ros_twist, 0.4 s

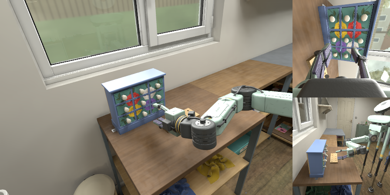R 821 164 137, 92 -32 -24, 22 -10 97, 60. Base. Camera 478 603 528, 59 -65 -48, -77 -63 -10

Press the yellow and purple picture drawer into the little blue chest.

finished: true
